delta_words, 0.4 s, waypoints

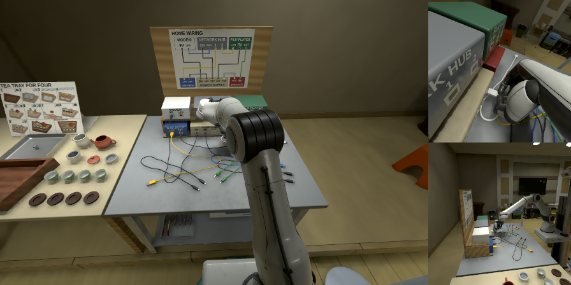R 104 625 740, 0 95 31, 100 0 2, 0, tips 22 56 154, 26 76 156, 9 62 96, -14 59 85, -30 57 77. Base. Head -2 42. Camera 651, 0 67 74, 100 0 0

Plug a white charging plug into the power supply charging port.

R left 1 up 2 near 3 tipaway 0 open 1t502493501i499508500m500497507r500498508l500498507 B501500500
